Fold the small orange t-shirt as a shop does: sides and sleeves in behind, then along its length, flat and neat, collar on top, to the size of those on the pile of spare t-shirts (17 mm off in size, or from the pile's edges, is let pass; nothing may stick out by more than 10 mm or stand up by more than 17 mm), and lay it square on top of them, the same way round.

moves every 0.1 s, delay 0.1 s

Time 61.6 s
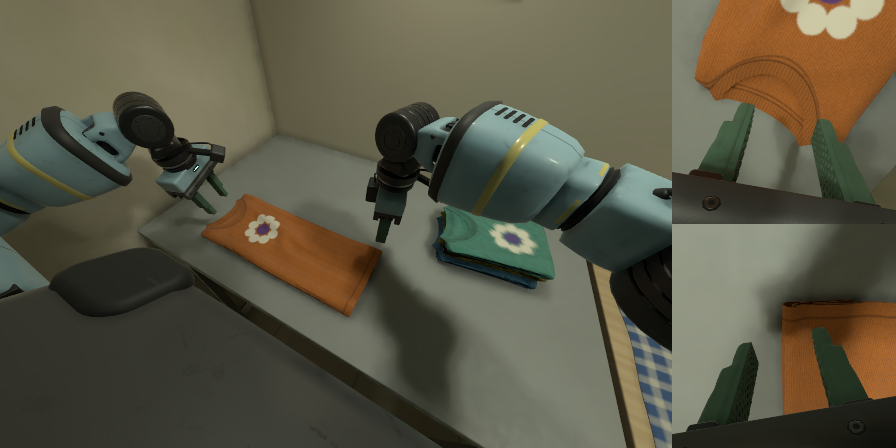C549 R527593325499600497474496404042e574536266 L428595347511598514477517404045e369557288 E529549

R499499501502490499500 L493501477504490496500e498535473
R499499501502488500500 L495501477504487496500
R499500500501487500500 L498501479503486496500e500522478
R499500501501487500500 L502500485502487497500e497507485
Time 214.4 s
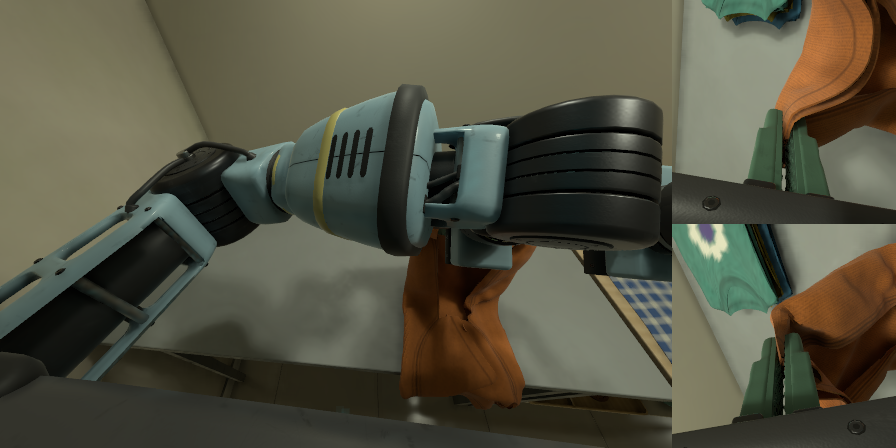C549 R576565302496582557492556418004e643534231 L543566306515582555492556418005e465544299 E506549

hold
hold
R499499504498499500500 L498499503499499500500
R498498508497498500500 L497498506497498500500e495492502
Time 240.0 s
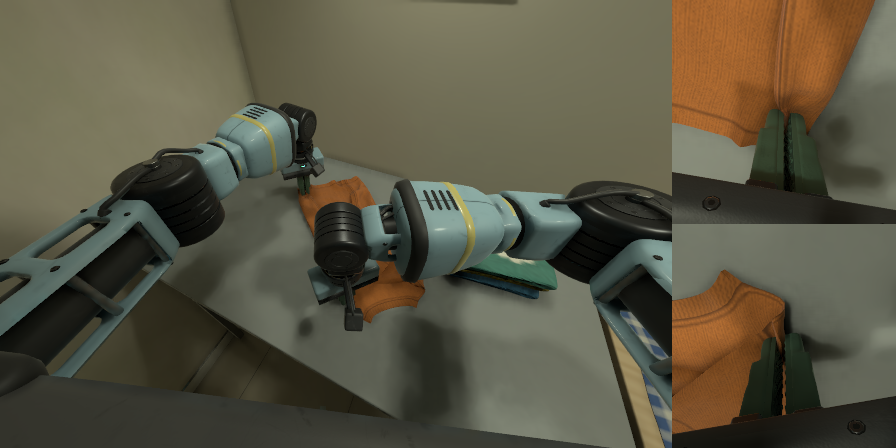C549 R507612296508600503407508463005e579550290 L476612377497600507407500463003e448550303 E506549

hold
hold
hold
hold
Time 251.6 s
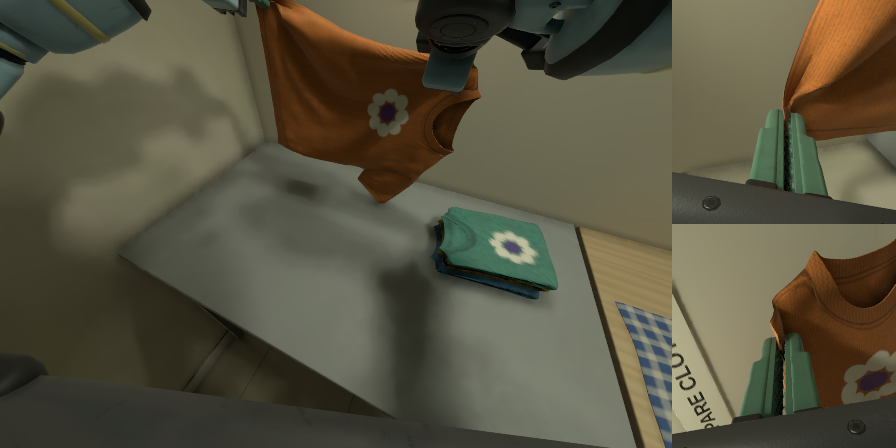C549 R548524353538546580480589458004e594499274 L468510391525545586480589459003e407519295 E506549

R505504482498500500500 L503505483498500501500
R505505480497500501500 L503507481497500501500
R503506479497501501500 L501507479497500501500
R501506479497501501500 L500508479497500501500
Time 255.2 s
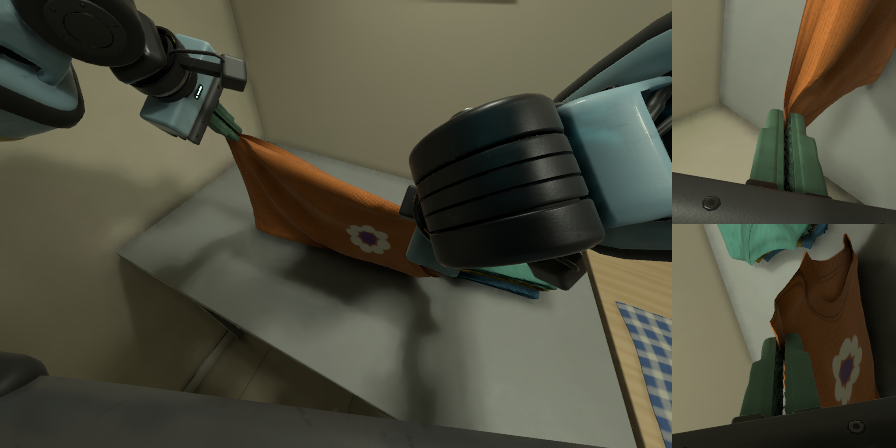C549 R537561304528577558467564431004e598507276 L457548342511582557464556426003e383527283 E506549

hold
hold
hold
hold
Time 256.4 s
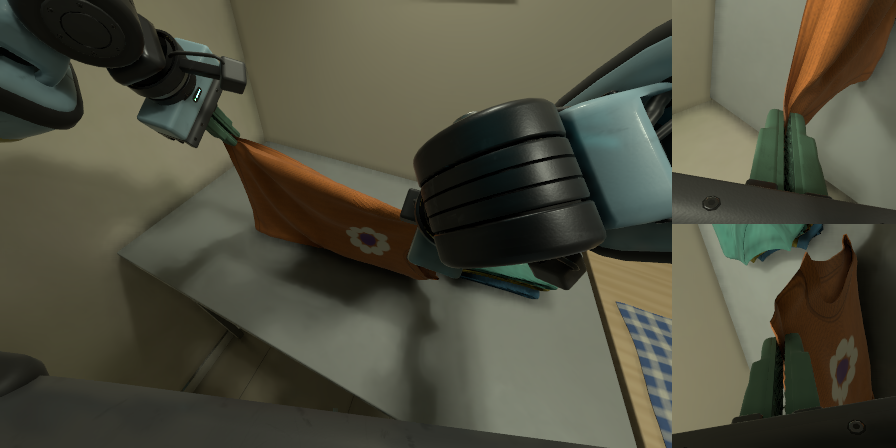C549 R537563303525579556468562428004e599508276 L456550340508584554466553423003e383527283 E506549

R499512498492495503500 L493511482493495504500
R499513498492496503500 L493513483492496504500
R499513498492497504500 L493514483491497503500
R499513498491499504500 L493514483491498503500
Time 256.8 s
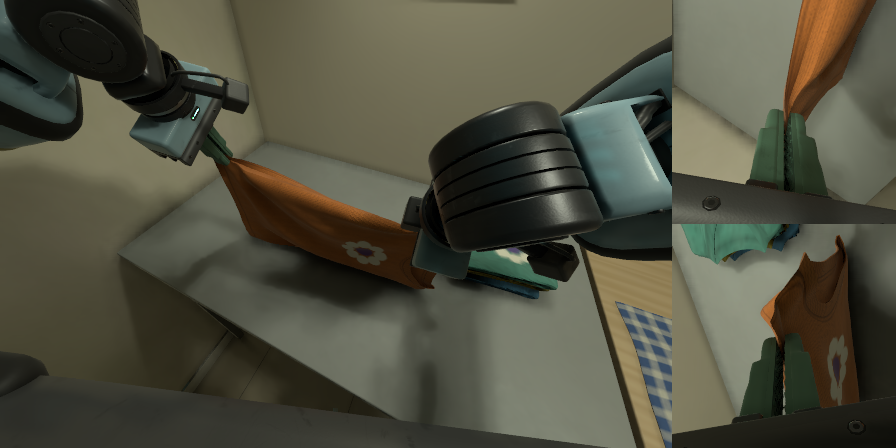C549 R537568302518586548471551419004e603513276 L453555332500589545469543415003e383526282 E506549

R499513498490500503500 L494514483492499503500
R499514498490500503500e505507500 L494514483492500503500
R499514498490500504500 L494514484491500503500
R500513499490500504500 L495515485491500503500
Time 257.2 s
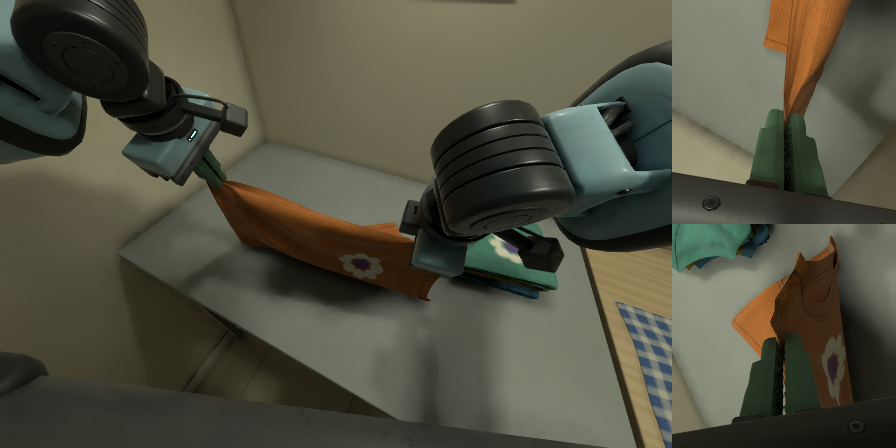C549 R536574301513593535469537413004e605517276 L450561324496594533468530410003e382528282 E506549

R500511500491500503500 L497513488493500503500
R500508500493500503500 L497509492495500502500
R499504499 L498504495497500501500
R500501499499500500500
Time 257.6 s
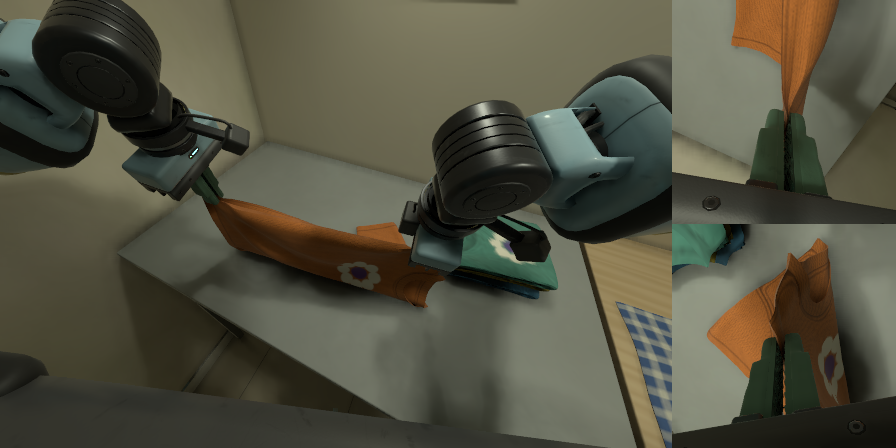C549 R536578301509597524467526409004e607521276 L449566320493597525467521408003e382529282 E506549

hold
hold
hold
hold
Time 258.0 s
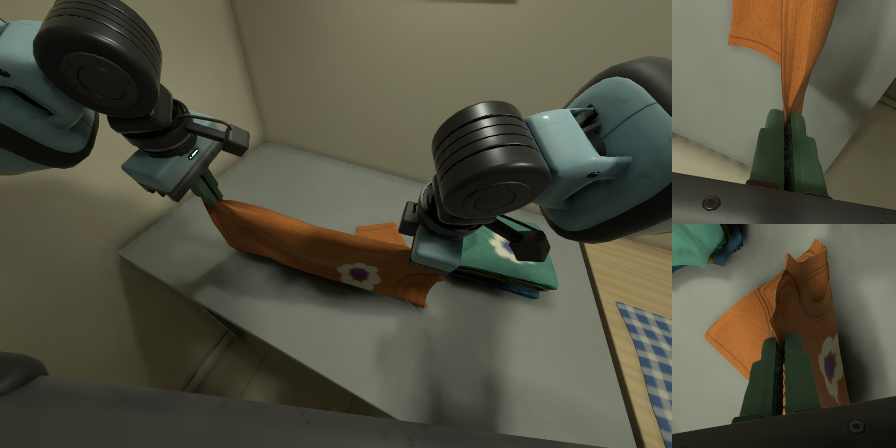C549 R536579301509597523467525409004e607521276 L449566320493597524467520408003e382529282 E506549

hold
hold
hold
hold
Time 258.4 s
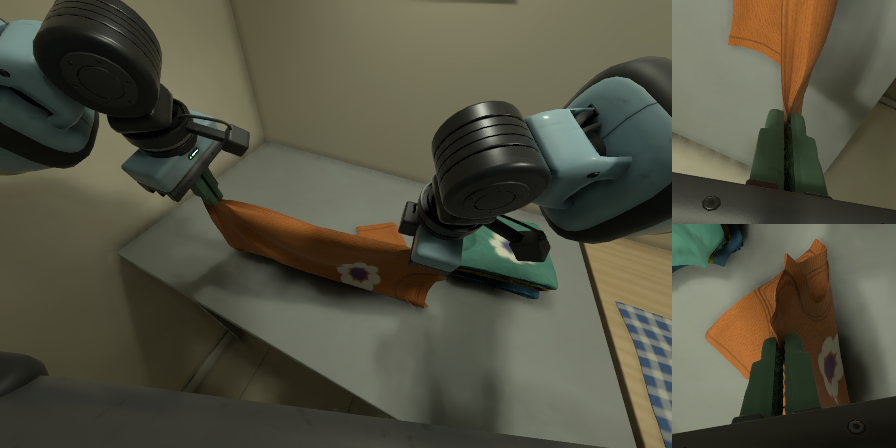C549 R536579301509597523467525409004e607521276 L449566320493597524467520408003e382529282 E506549

hold
hold
R499501499 L500502498499500500500
R499503497499500500500 L499505496498500501500
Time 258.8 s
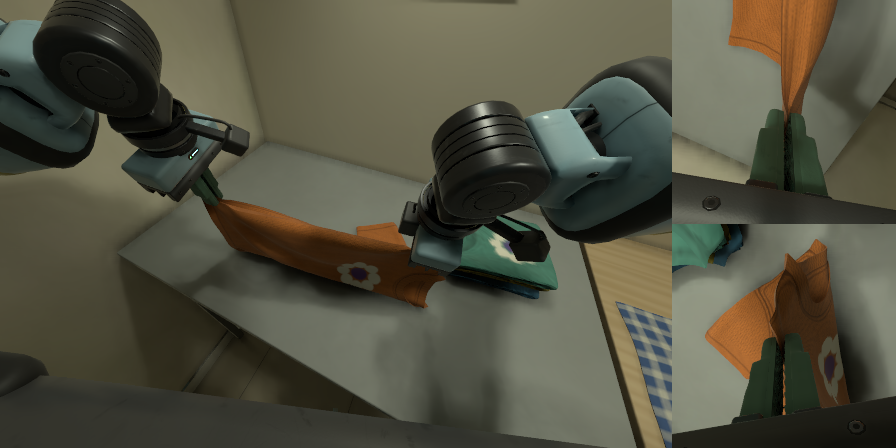C549 R536579301509597523467525409004e607521276 L449566320493597524467520408003e382529282 E506549

R498505495 L497507494498500501500
R498507494498500501500 L497509493498500501500
R497508492498500501500 L496511491497500501500
R497510490498500501500 L496513489496500502500
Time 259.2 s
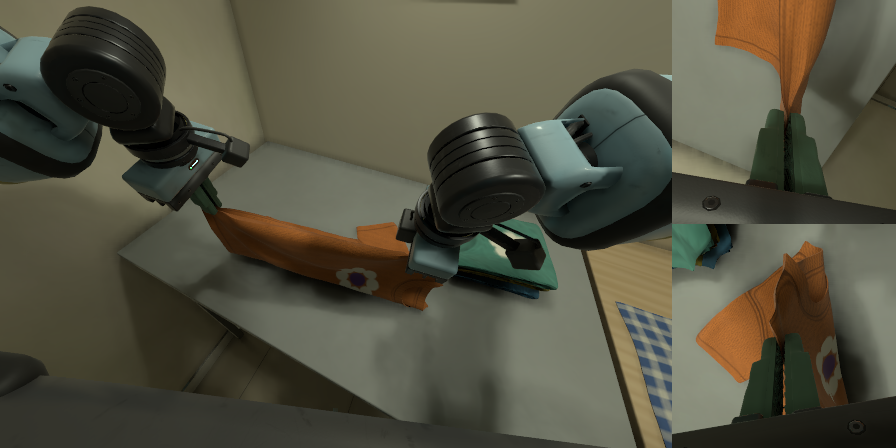C549 R535581299508597522467523408004e607522277 L448569317492597521467517407003e381531282 E506549

R496511489498500501500 L495514487495500502500e496503498
R496511489498500501500 L495514487495500502500e496501497
R496512489497500501500 L495513487496500501500
R496513488497500501500 L495513487496500501500
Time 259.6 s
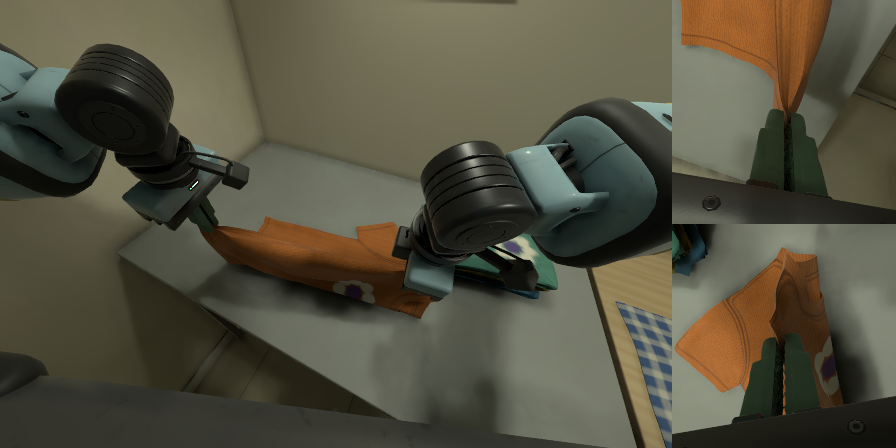C549 R533586294506598519467520408004e606525278 L446575311489598514466509406003e380532280 E506549

R496513488497500501500 L495514487495500502500
R496512488 L495514487495500502500
R496512488498500501500 L496514488495500502500
R495512488497500501500 L495515487495500502500
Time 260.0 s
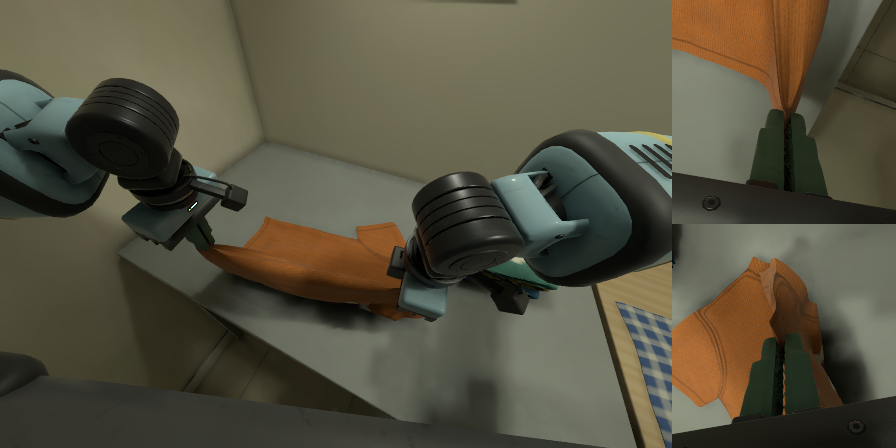C549 R532591289505599515467516407004e605528279 L444581305487599507466502406003e378534279 E506549

R495512488 L495515486494500502500
R496512488498500501500 L495515487493500502500
R496512488498500501500e498504502 L495515488493500502500
R496512489497500501500 L496516490493500503500
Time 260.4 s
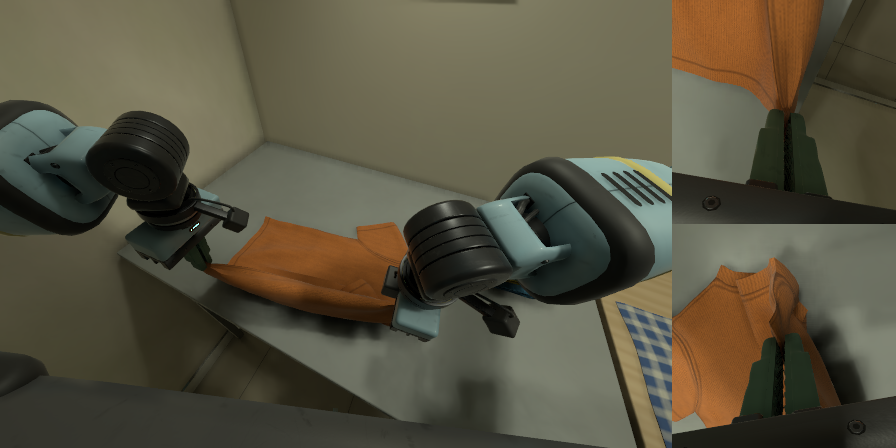C549 R530597284504599512466512407004e604532280 L441588300484599498466492406003e377538278 E506549

R496511489497500501500 L498517494493500503500
R496512488497500501500 L499518499492500503500
R496511488497500501500 L499518503492500503500
R496512489497500501500 L500519505491500503500
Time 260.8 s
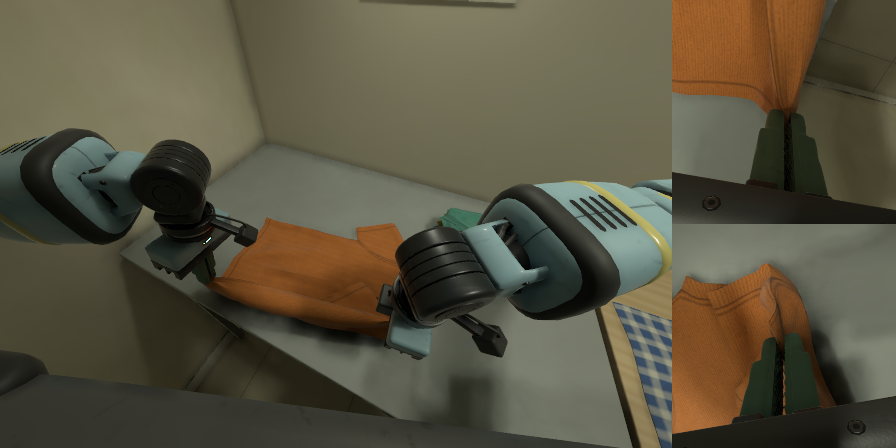C549 R528603279503600508466508406004e602536282 L441597298479597487467480408003e379542280 E506549

R496511490497500501500 L500519506491500503500
R497509491497500501500 L500518507492500503500
R497508492497500501500 L502516509493500503500
R497507493498500501500 L503514510493500503500e513501512
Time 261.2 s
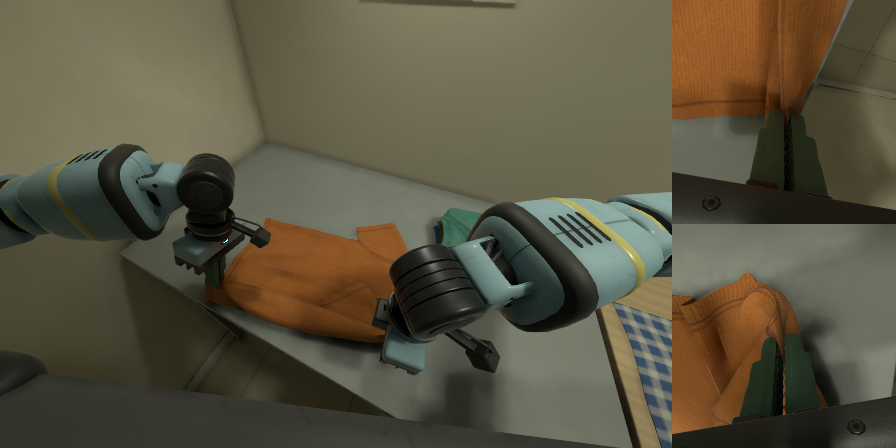C549 R526608275501600503466503406004e601540283 L440605301475593474468467411003e383546284 E506549

R498505494498500501500e499503502 L503512510494500502500e515496512
R499503495 L503509510495500502500e513498510
R499501498499500500500 L503506508497500501500
R499502498 L502505505498500501500
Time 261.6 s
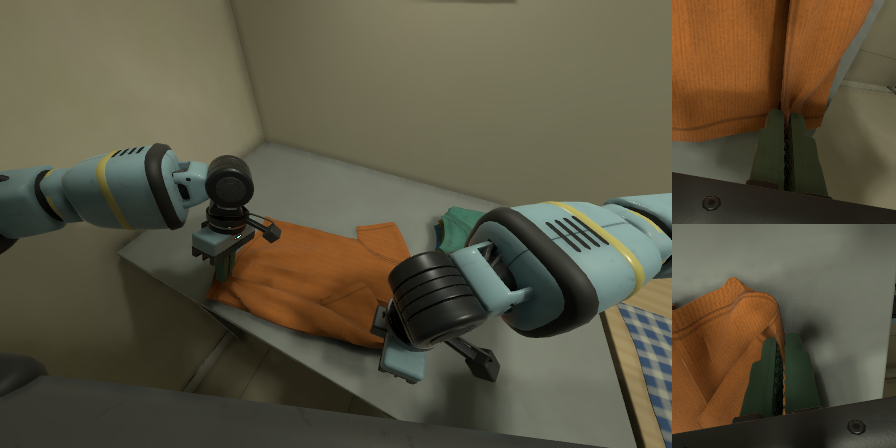C549 R526608272500600501466501406004e600540283 L442608304472590467469459414003e389545289 E506549

L501503503
hold
hold
hold
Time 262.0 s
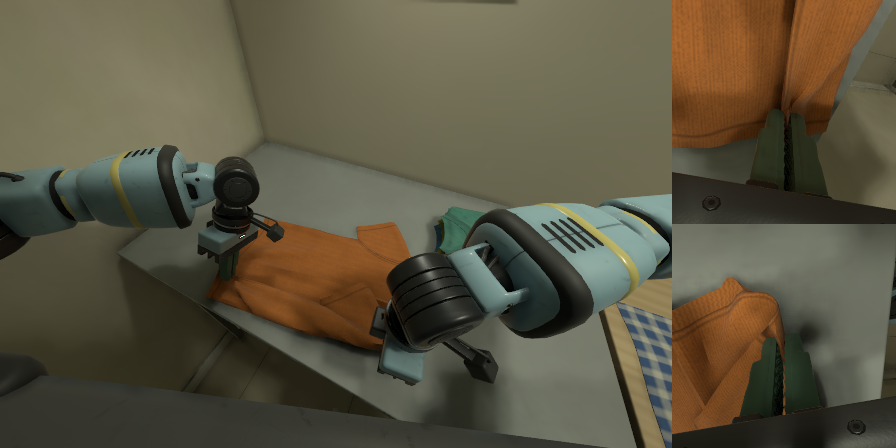C549 R525609272500600500466500406004e600541283 L442610306471589465470457415003e391545290 E506549

hold
R501497502 L500498500
R502492505501500500500 L500495499501500499500
R503487508502500500500 L501492499503500499500
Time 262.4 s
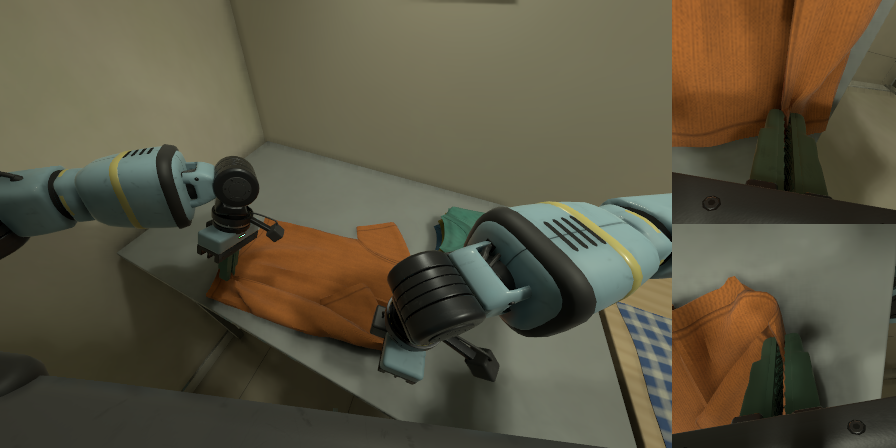C549 R526608272500600500466501406004e600540283 L442609306471589465470457415003e391545290 E506549

R504484509502500499500 L501490500504500499500
R504482511503500498500 L501489500504500498500
R504481512504500498500 L502490500504500498500
R504481512504500499500 L502492500503500499500
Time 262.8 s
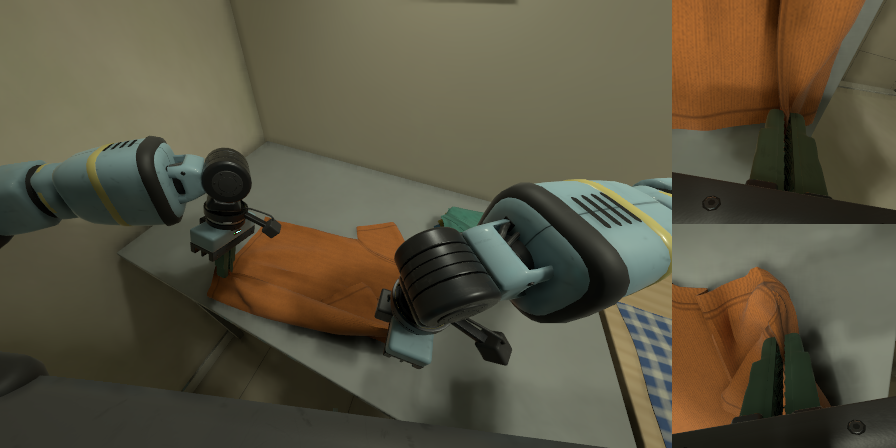C549 R527600277502600505466505406004e602536282 L443605305474592470469463413003e389543288 E506549

R505481513503500499500 L502493501502500500500
R505481513504500498500 L502495501501500500500
R505482513504500498500 L502496501
R505482514504500498500 L502497501
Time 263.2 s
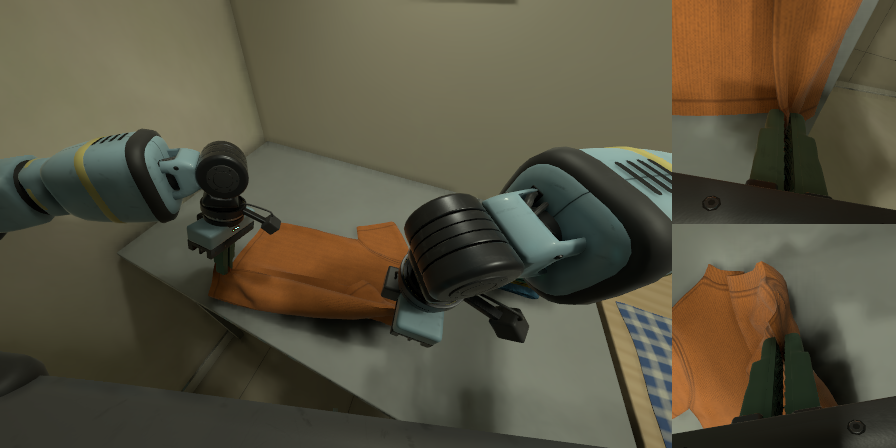C549 R529592282504599511466511406004e603530280 L444602306474593473468466412003e388542288 E506549

R505482514504500499500 L503497501
R505482514505500499500e503485495 L504498501
R505483514505500498500 L504498502
R505483514504500498500 L503499502
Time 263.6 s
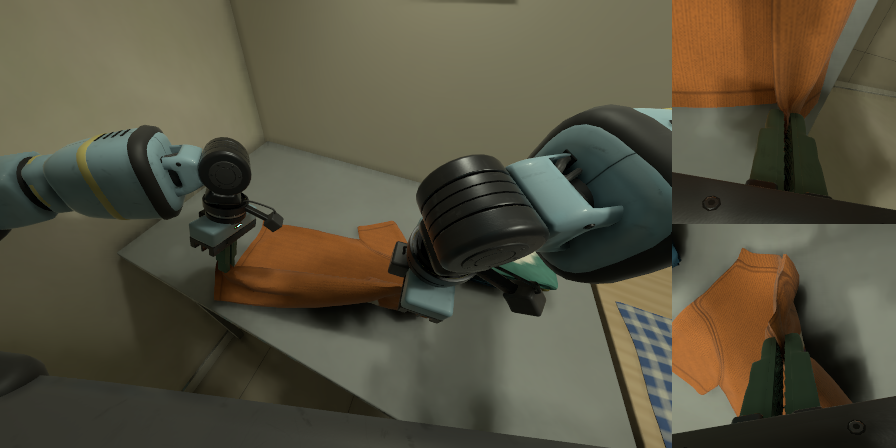C549 R531584288506598517467518407004e605525279 L445601306474593473468466412003e389541289 E506549

R505484513504500498500 L503500502
R504488511504500499500 L503500502
R503492507503500499500 L502500501
R502495504
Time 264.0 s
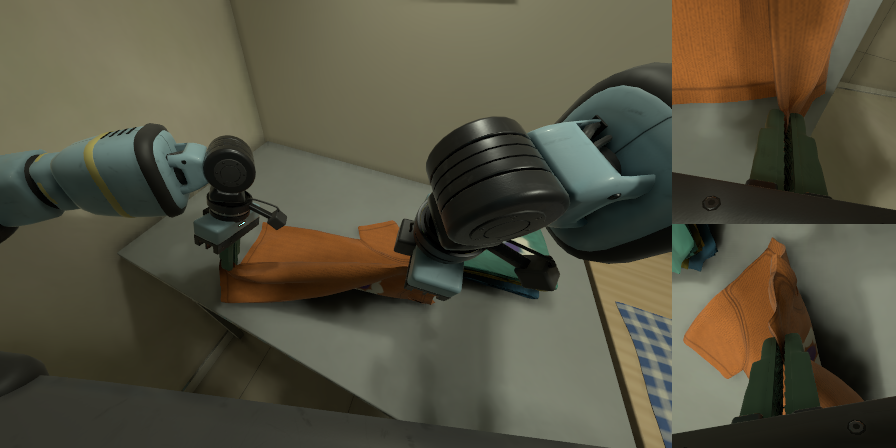C549 R533579293508597522467523408004e605521277 L446601307474593473468465412003e391541290 E506549

L500500500
hold
hold
hold
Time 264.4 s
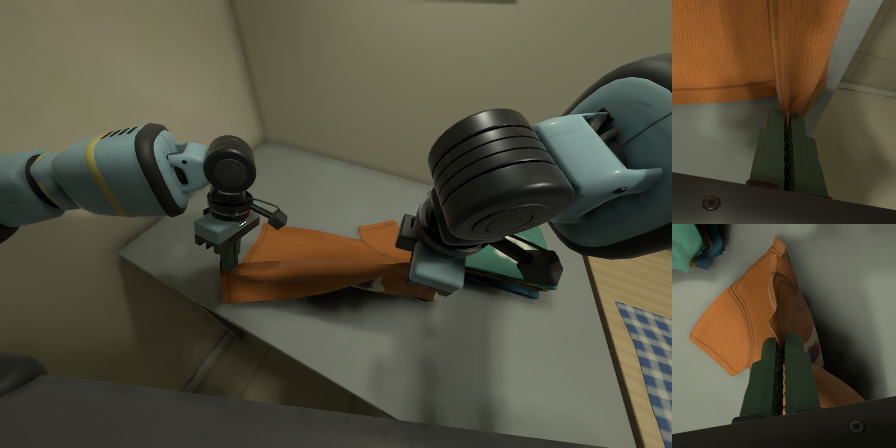C549 R534577294509597523467525409004e606520277 L446601307474593473468465412003e391541290 E506549

hold
hold
R499501498 L501503500
R498502495 L501507500499500500500
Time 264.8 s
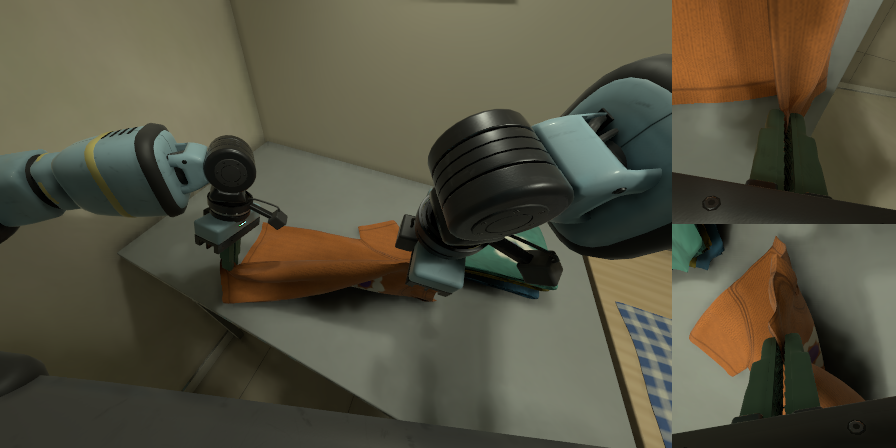C549 R534577294509597523467525409004e605520277 L446601307474593473468466412003e391541290 E506549

R497503493 L502512500498500501500
R497504491 L503515501497500501500
R496506488 L503514500497500501500
R495508487 L501510500498500501500
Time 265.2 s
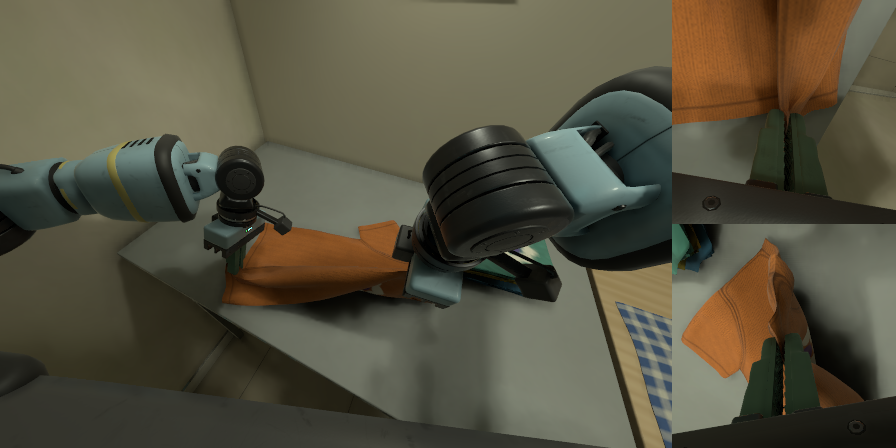C549 R532579291509597523467525409004e604520278 L448606307474592470469462413003e393544291 E506549

R495510486 L499506500498500501500
R495511486 L498505500498500501500
R495512486 L497504500498500501500e501498501
R495513486e493502505 L497502500498500501500
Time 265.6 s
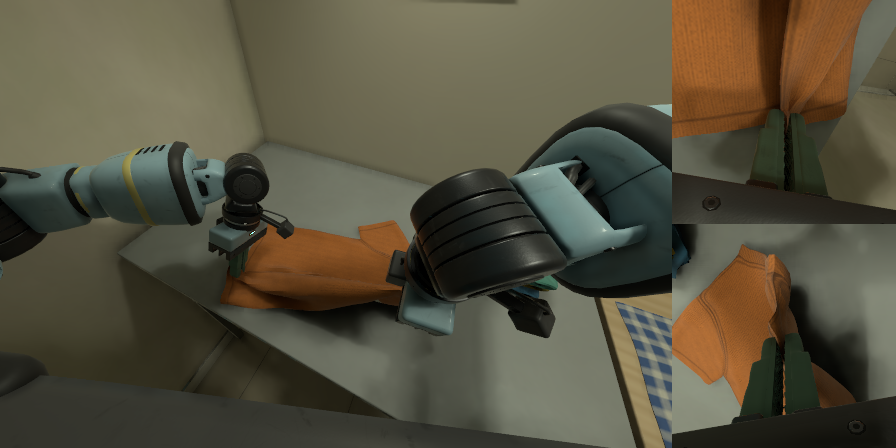C549 R530583285509597524467525409004e602522280 L447609307472590467469459414003e394546292 E506549

R495513486 L496501500
R495513486 L496502500499500500500
R495514487 L496502500
R496514487 L497501500
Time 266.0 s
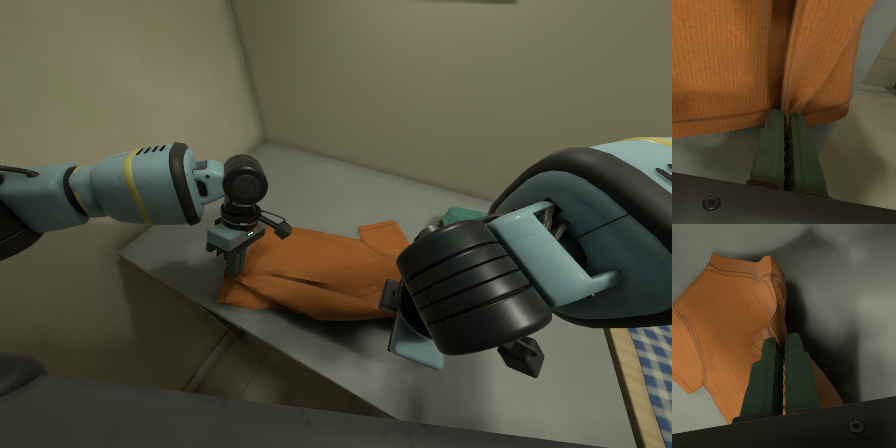C549 R528589278509597523467525409004e598523282 L445610307472589465470457415003e394545292 E506549

R496514487499500501500 L497501499
R495514487498500501500 L497501498
R495514487498500501500 L497501499
R495514488498500501500 L497501499
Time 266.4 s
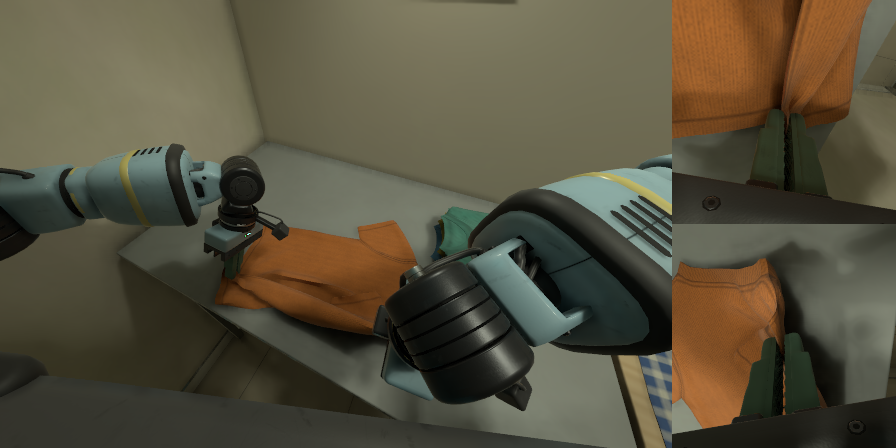C549 R526595274508597522467524409004e594528285 L444610307472589465470457415003e393545291 E506549

R496514489497500501500 L497501498
R496515489497500501500 L497501498
R496515489497499501500
R497515490496500501500 L498501499
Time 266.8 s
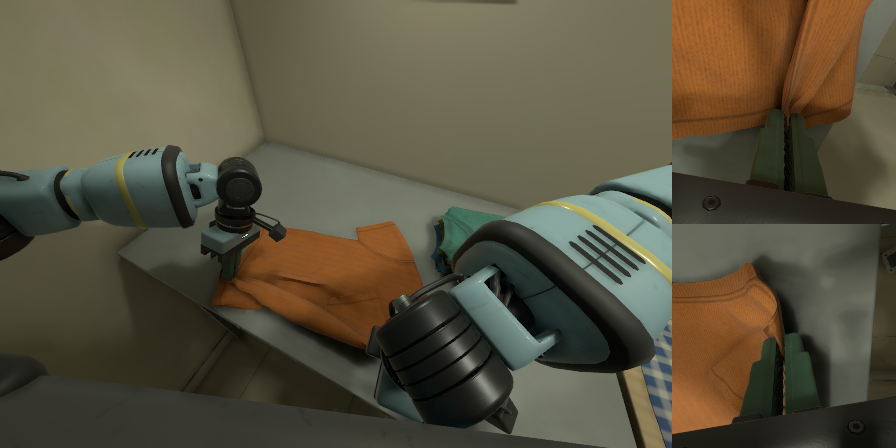C549 R524602268507598518467519408004e591533287 L443610306472589465470457415003e392546290 E506549

R498514492496500501500 L498500498
R498513493496500502500
R498510495 L499500499
R499506497498500501500
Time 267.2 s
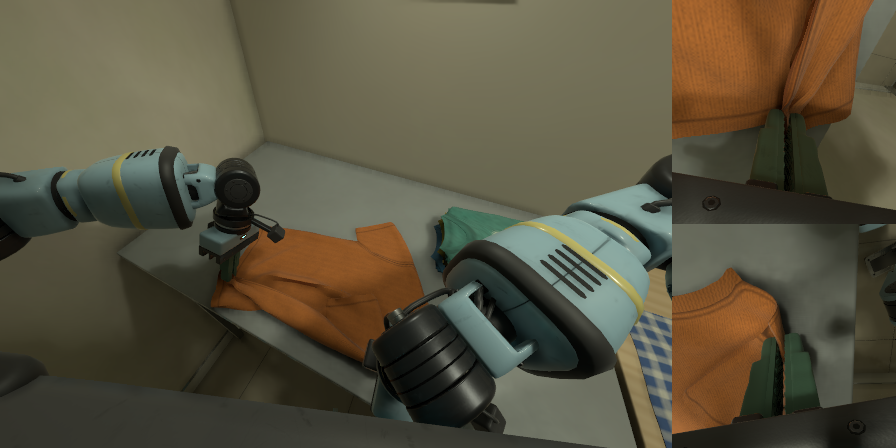C549 R523608264504599512467513407004e590539287 L442610306472589465470457415003e391546290 E506549

R499503498
hold
hold
hold
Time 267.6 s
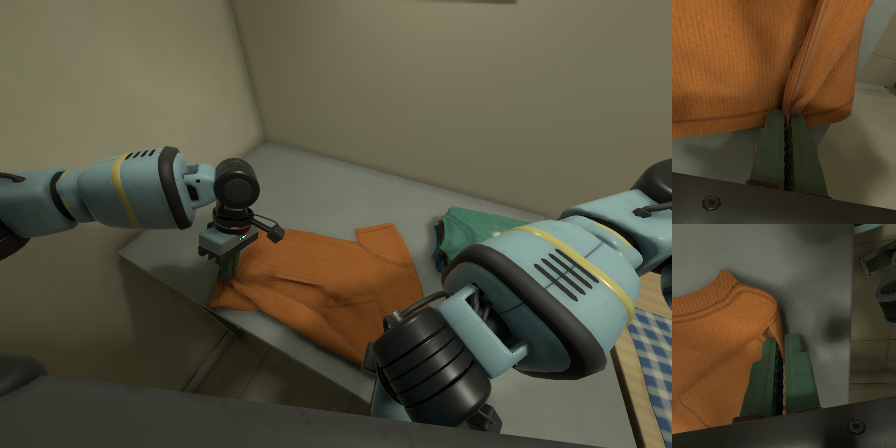C549 R523609264504599511467512406004e590540287 L442610305472589465470457415003e391546290 E506549

R500500500500500500512 L500501500499500500513
hold
hold
hold
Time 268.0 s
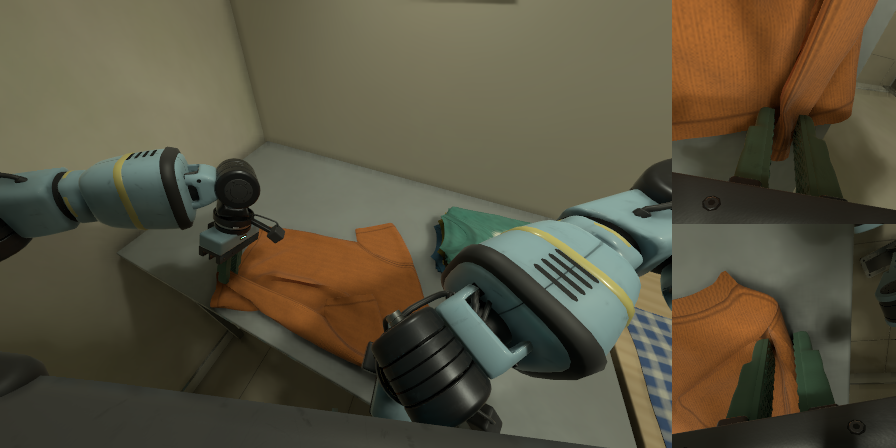C549 R523609264504599511467512406016e590540287 L442611305472589464470456415016e391546290 E506549

R500500500500500500512 L500500500501500500512
hold
L500500500500500500500
hold
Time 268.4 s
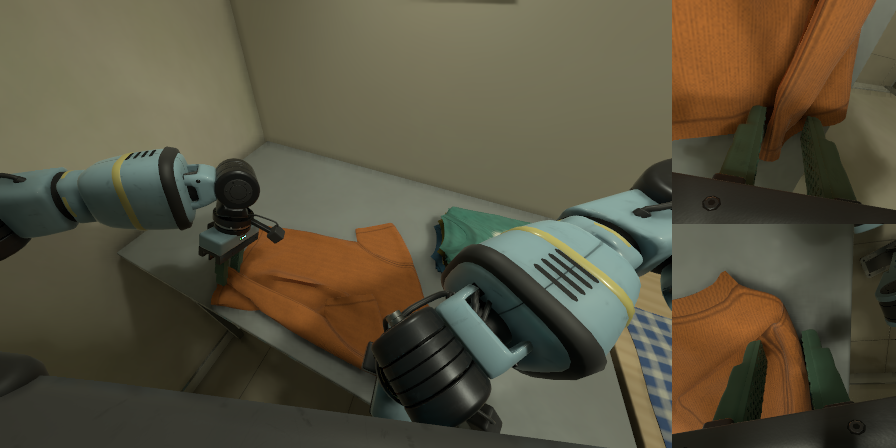C549 R523609264504599511467512406028e590540287 L442610305472589465470457415028e391546290 E506549

hold
L500500500
hold
hold
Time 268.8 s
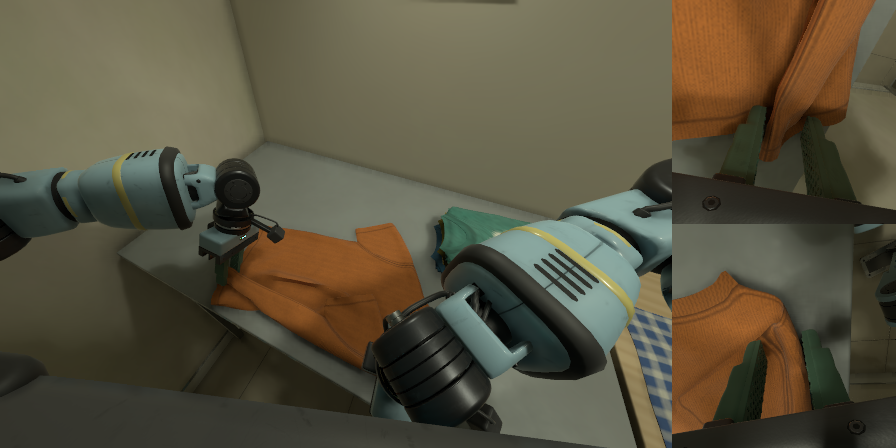C549 R523609264504599511467512406028e590540287 L442610305472589465470457415028e391546290 E506549

R500495501 L500496501501500500500
R501489501499500500504e503487499 L500490502503500499504
R501482501e503485498 L501484503504500499500
R501479502499500500500e504485497 L502481503505500498506
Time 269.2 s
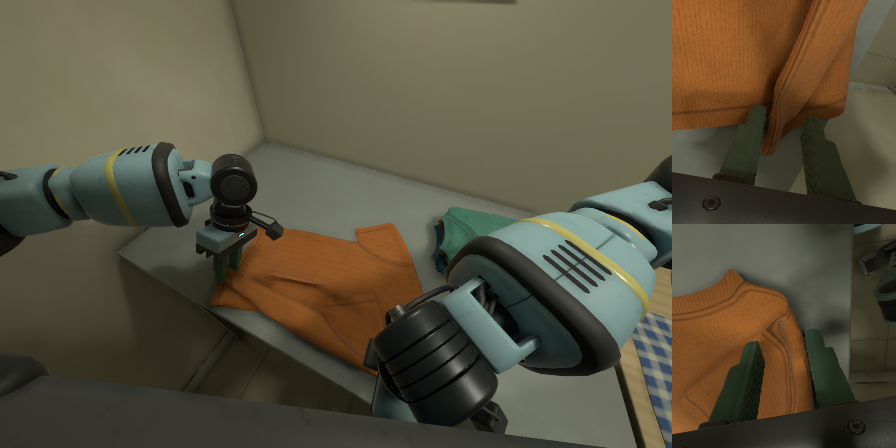C549 R523606264504599510467511406032e591538287 L442608306472590467469459414032e390545289 E506549

R501481504 L502482505506500498500
R501486505499500500503 L502487507506500498500
R502492507 L503491509506500498500
R503496510 L504495510506500498500
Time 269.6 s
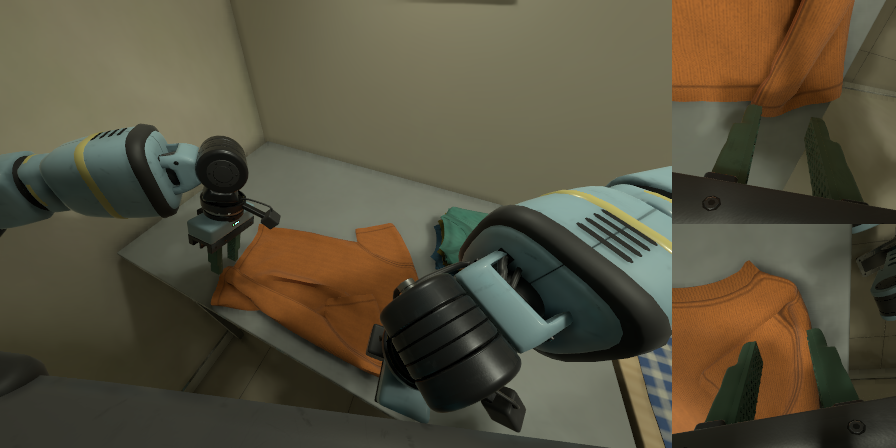C549 R523599266504600509467510406035e593533286 L443601309475594475468468411034e389541288 E506549

R504497513 L505496512506500498500
R504497514 L505497512506500497503
R504498516 L505497512506500497500
R504498517500499500503 L504497513506499498500
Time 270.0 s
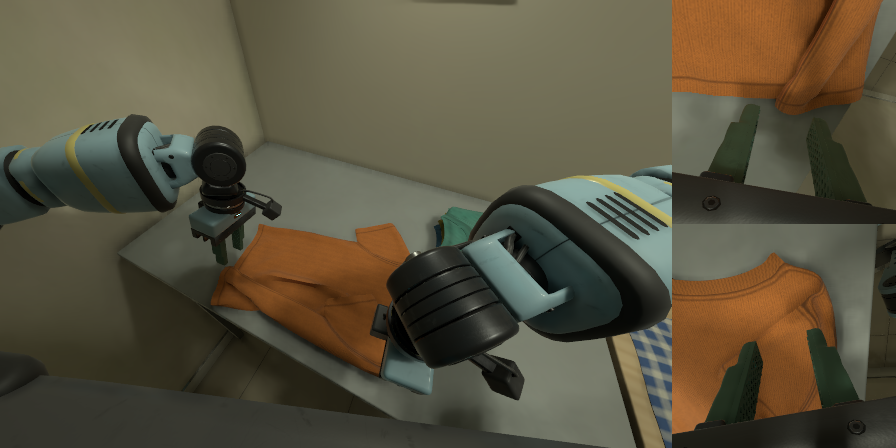C549 R525597272504600509467510406035e597532284 L445599314479596484467477408037e389540288 E506549

R505498519 L505497514506499498500
R505498521501499500500 L506497514506499498500
R505498524 L506497514506499497500
R506499526501499500500 L506498515505499497500
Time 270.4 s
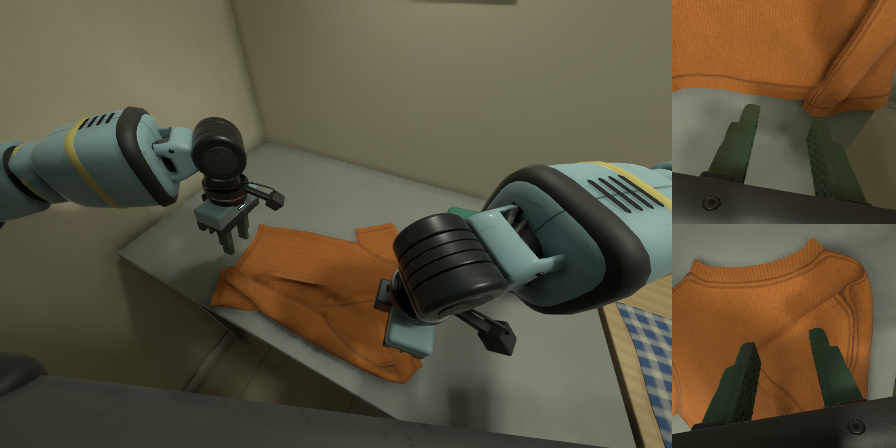C549 R527596280503599509468510406038e601532282 L448598320482598492468487406037e389540289 E506549

R506499527 L506498516505499498500
R507499529500499500500e506497497 L506498517505499498500e505496503
R507499531 L507498517505499498500
R507499533501499500500 L507499517505499498503
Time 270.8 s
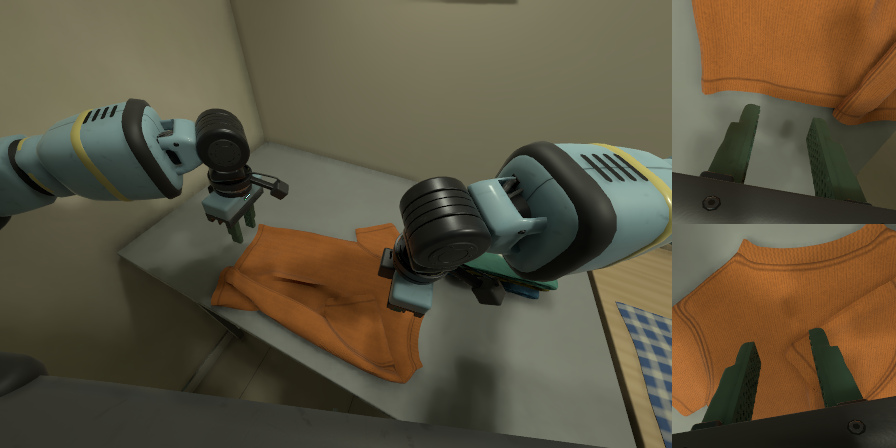C549 R530596293503600509469510405038e604532280 L450597327485599499469495405037e391539290 E506549

R508499535501498500500 L507499518505499498500
R508499537 L507499519504499498500
R508499539501499500500 L508499520504499498500
R509499541501498499500e495500503 L508499521504498498500
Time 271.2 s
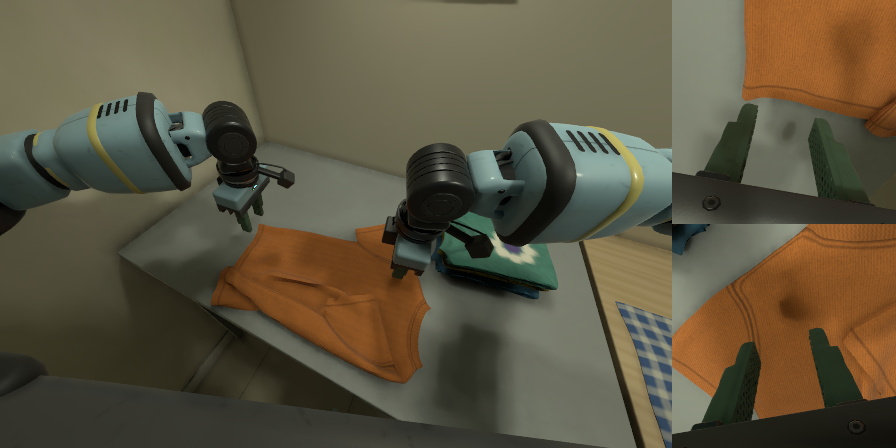C549 R533595308503599510471510405038e605533280 L453597335488599506471502404040e394539292 E506549

R509499543501498499500e493499504 L509499521504498498500
R509499545501498500500e491501505 L509499522503498498500
R509499546502498500500e489502506 L509499523503498499500
R510499548e486502507 L509500523503498499500
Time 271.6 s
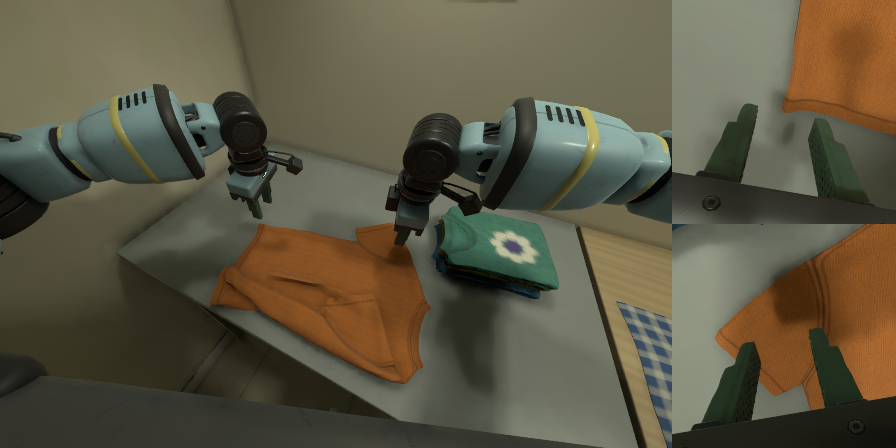C549 R537595327503599511474511404038e602533282 L457596345491599510474507404040e399539294 E506549

R510500551502498500500e482505509 L509500523502498498500
R510500552e478506510 L509499524502498498500
R511501550501498499500e473506511 L509499524
R510499548502498499500e469503511 L510498523501499499500
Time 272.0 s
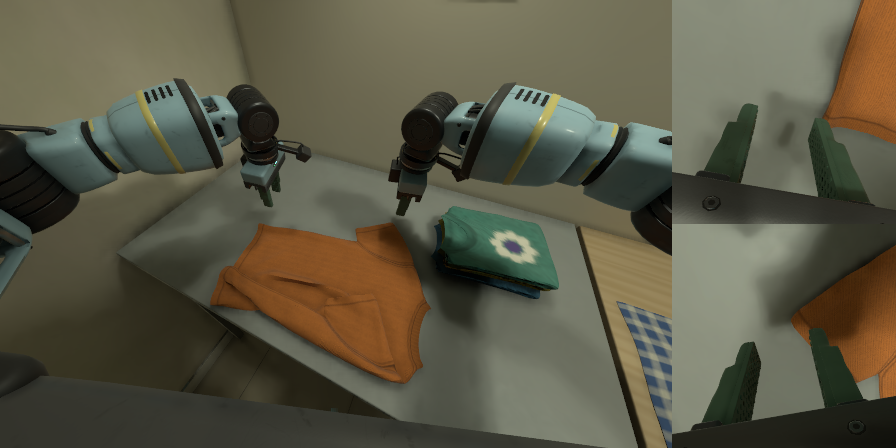C549 R542595349503599512477512404038e594535286 L461596355492599513477511403040e406539298 E506549

R508500542 L508501519501498499500
R506500535502499500500 L506500516
R505501526 L505500512501499500500
R503500520501499500500 L504500509
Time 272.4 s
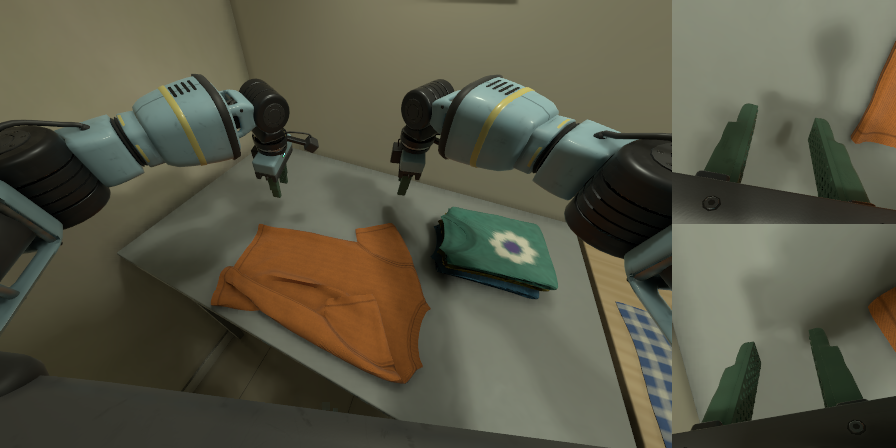C549 R545595366503599513479514403038e580537290 L464596363493599514479512403040e414540300 E506549

R501499511 L502500504
hold
R500500500501500499500
hold
